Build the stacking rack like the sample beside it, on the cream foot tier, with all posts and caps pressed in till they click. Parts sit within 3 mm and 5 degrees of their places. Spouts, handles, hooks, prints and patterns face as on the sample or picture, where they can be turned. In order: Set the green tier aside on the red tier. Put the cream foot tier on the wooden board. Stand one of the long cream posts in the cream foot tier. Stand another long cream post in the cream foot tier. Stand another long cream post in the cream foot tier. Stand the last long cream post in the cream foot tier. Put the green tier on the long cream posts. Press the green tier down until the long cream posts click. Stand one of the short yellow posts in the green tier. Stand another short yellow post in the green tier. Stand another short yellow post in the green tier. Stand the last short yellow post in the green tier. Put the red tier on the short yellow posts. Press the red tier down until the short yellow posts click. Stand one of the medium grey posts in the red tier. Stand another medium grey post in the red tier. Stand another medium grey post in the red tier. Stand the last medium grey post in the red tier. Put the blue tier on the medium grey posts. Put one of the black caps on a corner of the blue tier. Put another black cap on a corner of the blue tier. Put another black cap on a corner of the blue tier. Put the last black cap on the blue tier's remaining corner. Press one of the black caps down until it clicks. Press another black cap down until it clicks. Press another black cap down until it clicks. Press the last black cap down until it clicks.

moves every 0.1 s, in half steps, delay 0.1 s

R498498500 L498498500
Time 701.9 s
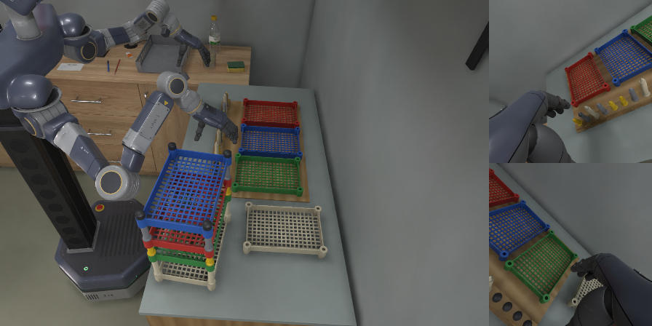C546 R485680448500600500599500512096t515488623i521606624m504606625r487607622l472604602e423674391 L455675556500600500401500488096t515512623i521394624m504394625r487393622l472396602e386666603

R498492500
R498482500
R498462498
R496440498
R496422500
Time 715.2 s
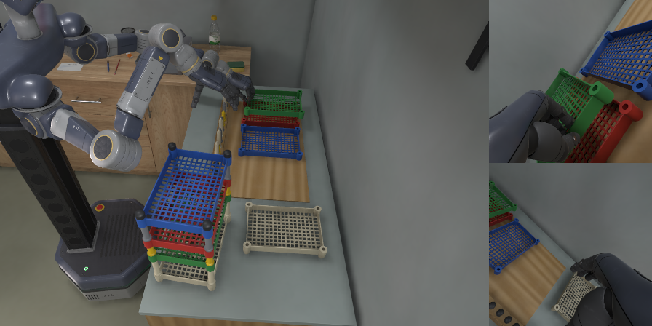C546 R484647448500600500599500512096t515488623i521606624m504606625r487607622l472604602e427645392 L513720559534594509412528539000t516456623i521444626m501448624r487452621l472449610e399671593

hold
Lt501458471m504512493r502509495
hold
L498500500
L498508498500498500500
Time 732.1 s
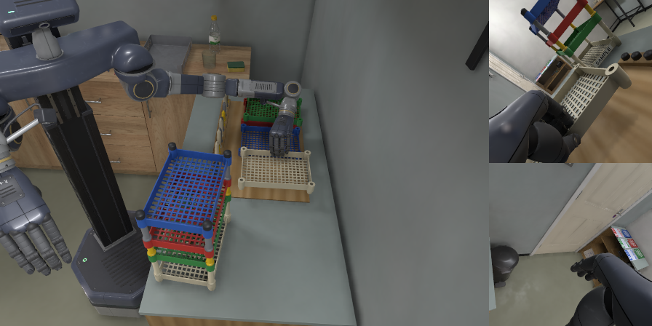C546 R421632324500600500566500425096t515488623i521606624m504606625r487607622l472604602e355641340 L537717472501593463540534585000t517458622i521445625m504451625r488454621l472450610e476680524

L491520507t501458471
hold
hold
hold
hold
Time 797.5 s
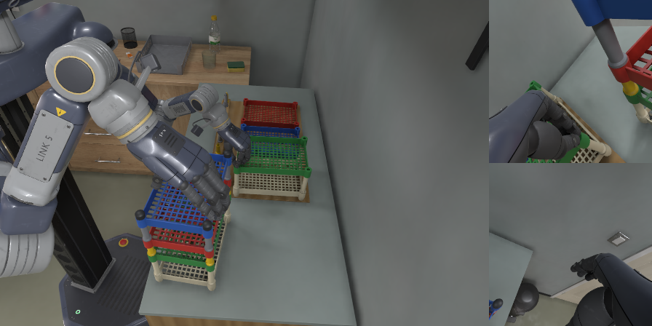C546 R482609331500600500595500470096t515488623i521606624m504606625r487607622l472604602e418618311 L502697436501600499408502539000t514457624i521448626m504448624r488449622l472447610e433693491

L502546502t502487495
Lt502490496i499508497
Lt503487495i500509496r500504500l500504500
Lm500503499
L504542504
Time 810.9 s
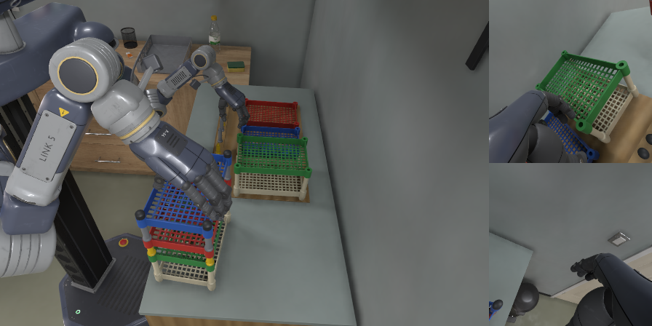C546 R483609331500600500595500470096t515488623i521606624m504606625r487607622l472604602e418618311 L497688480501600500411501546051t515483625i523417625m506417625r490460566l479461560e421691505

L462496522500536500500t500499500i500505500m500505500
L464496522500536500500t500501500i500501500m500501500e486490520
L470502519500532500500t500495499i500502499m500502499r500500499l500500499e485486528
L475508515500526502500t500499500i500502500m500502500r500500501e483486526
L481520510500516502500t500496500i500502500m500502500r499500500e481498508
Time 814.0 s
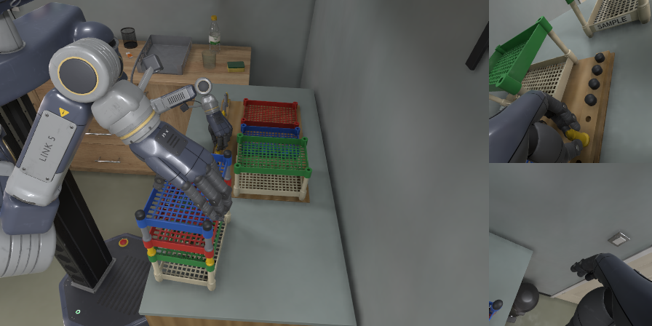C546 R483609331500600500595500470096t515488623i521606624m504606625r487607622l472604602e418618311 L484726488500600500440500580008t516465624i523441625m506443625r490460564l479461557e402701490

L498466500i499506498r500500497
L498440500r500500497l500500498
L498414500r500500497l500500498
L500398500
L504392498r500499498l500499498
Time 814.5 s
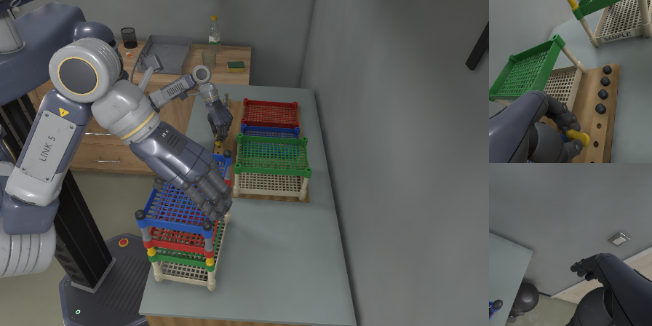C546 R483609331500600500595500470096t515488623i521606624m504606625r487607622l472604602e418618311 L484711488500600500440500580008t516466624i524442625m507443625r491460559l479460553e405699496

L515394488e555456563
L526402477e557444568
L535422470500494500500r499499499l500499499e552444557
L543444467500488500500e552456533
L554462460498478500500e553470511
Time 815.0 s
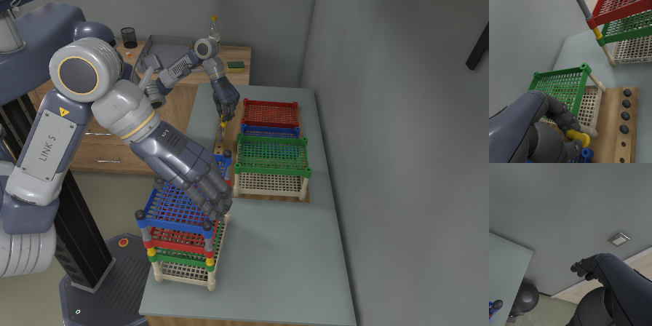C546 R483609331500600500595500470096t515488623i521606624m504606625r487607622l472604602e418618311 L491685483500600501437499578008t515466624i524442625m507443625r490459557l478459552e419686513

L564470453498468498500r500499499e558476496
L575478444500466498500e563474489
L582486439500468498500
L586490437500470500500
L588490437500470498500
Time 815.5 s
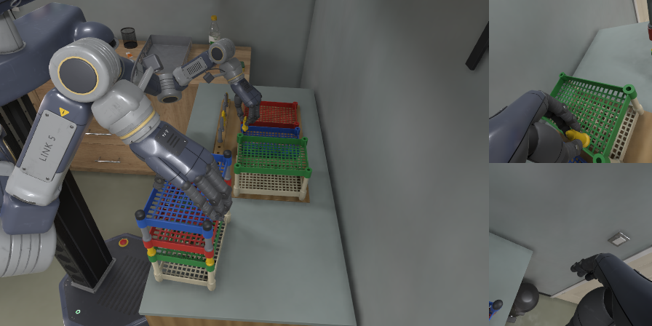C546 R483609331500600500595500470096t515488623i521606624m504606625r487607622l472604602e418618311 L509679470500600500420500560008t515466624i524442625m507443625r490458556l478458551e436677512

L588488437500470498500
L586488437500472498500
L586490437502472498500
L584490437502470498500
L580492441500466498500
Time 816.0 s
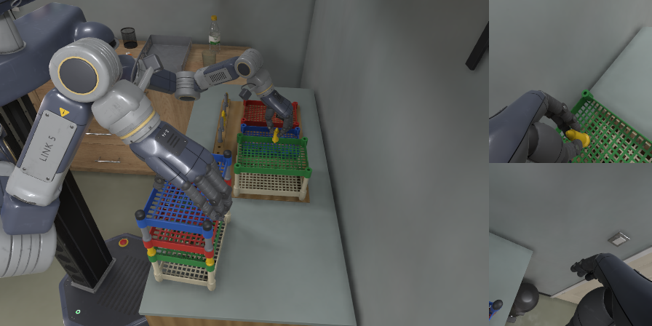C546 R483609331500600500595500470096t515488623i521606624m504606625r487607622l472604602e418618311 L536676451499600500406499533008t515466624i524442625m507443625r490458556l478458551e456667500

L575494448500466498500
L558498460500470498500
L543502469500474498500
L545514469502484498500
L549524465
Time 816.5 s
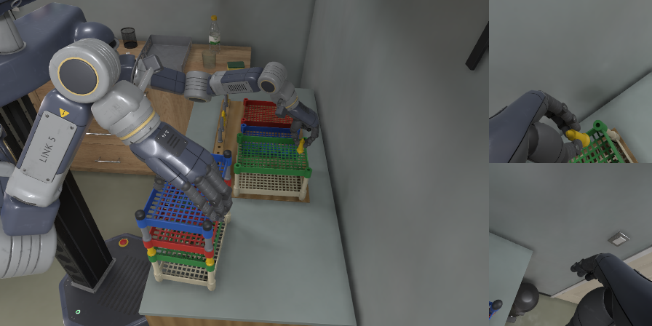C546 R483609331500600500595500470096t515488623i521606624m504606625r487607622l472604602e418618311 L554676439500600500400500506008t515466624i524442625m507443625r490458556l478458551e468657484

L536530474
L517530490
L504518500
hold
hold
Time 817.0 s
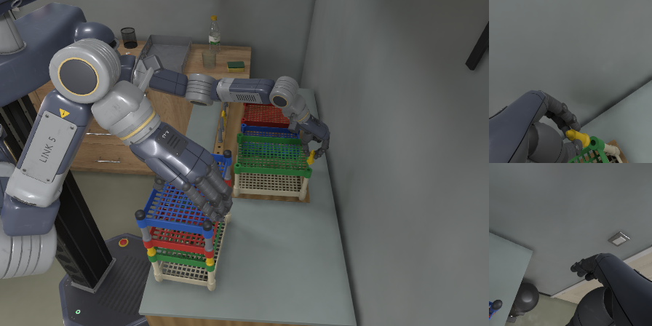C546 R483609331500600500595500470096t515488623i521606624m504606625r487607622l472604602e418618311 L561682434500600501400500505008t515466624i524442625m507443625r490458556l478458551e471654476

L496500502
L496502500
L498512500
L500522500
L500528500
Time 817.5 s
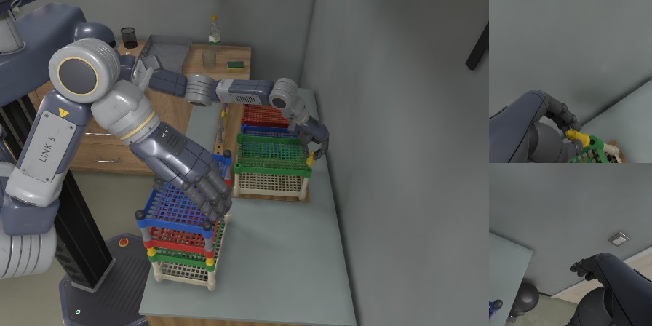C546 R483609331500600500595500470096t515488623i521606624m504606625r487607622l472604602e418618311 L561684434500600501400500506008t515466624i524442625m507443625r490458556l478458551e470655476

L500530500
L498526502
L496518502e500502500
L498508500e500496502
L498502500
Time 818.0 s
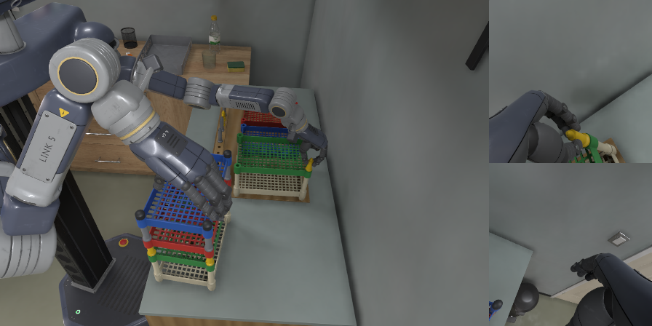C546 R483609331500600500595500470096t515488623i521606624m504606625r487607622l472604602e418618311 L562691434500600501400500506008t515466624i524442625m507443625r490458556l478458551e469658476

hold
hold
Lt501492498i499504499m499504498
Lt500497499i500501499m500501499
Lt500501500i500499500m500499500
Lt500502500i500498500m500498500
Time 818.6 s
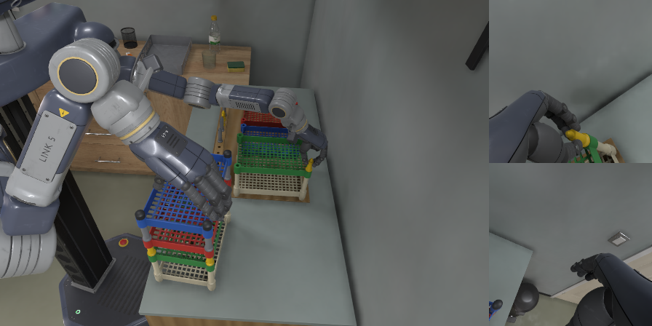C546 R483609331500600500595500470096t515488623i521606624m504606625r487607622l472604602e418618311 L562691434500600501400500506009t515466624i524442625m506443625r490458556l478458551e469657476

Lt500503500i500497500m500497500
Lt500504500i500496500m500496500
Lt500509500i500490500m500489500r500500503l500501501
Lr500501504l501502505
Lt500505500r500502507l500501504
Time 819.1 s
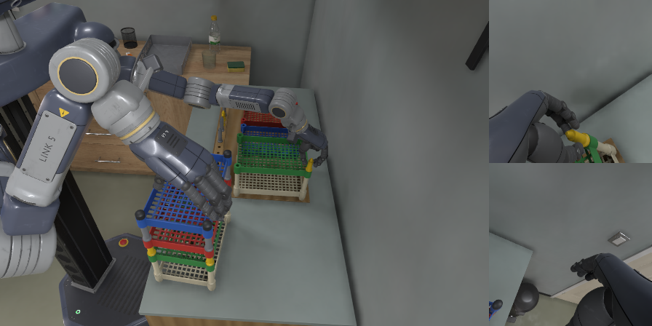C546 R483609331500600500595500470096t515488623i521606624m504606625r487607622l472604602e418618311 L562691434500600501400500506021t515472624i524436625m506436625r490458557l478459551e469657476

Ll500501503
Lr500501505l500500502
Lr500500502
Lr500500502l500500502
L496494500
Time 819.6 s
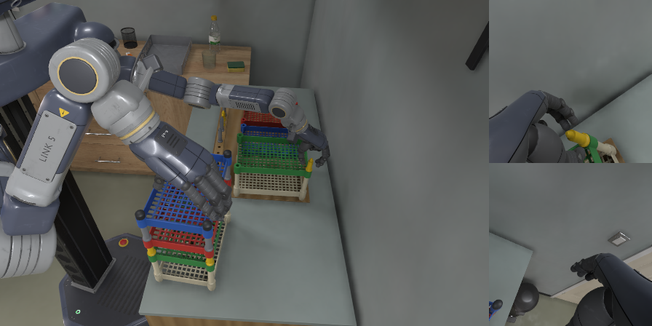C546 R483609331500600500595500470096t515488623i521606624m504606625r487607622l472604602e418618311 L562691434500600501400500506032t515477624i524430625m506430625r490460565l478460557e469657476

L496488500l500500502
L498476502
L496466502l501500501
L494450505
L489442511l501501501
